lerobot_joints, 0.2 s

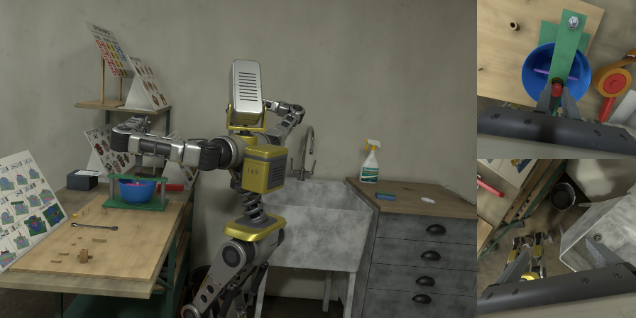R joints 3 115 22 116 -57 99 -147, 308 -349 298, 0 0 -100, 0 -100 0, 110. L joints 97 38 -88 95 -84 96 94, 467 162 174, 0 0 -100, 60 -80 0, 21. Torso joints 414. Base. Camera -757 1244 580, 54 -82 -20, -82 -56 9
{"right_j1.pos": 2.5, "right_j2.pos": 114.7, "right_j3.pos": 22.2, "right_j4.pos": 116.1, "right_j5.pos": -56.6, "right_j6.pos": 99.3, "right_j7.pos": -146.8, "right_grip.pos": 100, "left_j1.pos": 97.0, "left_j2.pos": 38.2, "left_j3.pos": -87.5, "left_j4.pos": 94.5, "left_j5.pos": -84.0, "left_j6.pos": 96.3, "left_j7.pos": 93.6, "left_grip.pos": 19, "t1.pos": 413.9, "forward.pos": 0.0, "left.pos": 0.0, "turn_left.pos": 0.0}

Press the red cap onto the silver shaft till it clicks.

{"right_j1.pos": 2.3, "right_j2.pos": 114.9, "right_j3.pos": 22.3, "right_j4.pos": 116.0, "right_j5.pos": -56.5, "right_j6.pos": 99.2, "right_j7.pos": -146.8, "right_grip.pos": 100, "left_j1.pos": 96.5, "left_j2.pos": 38.2, "left_j3.pos": -87.8, "left_j4.pos": 94.6, "left_j5.pos": -84.3, "left_j6.pos": 95.8, "left_j7.pos": 93.6, "left_grip.pos": 0, "t1.pos": 413.6, "forward.pos": 0.1, "left.pos": 0.0, "turn_left.pos": 0.0}
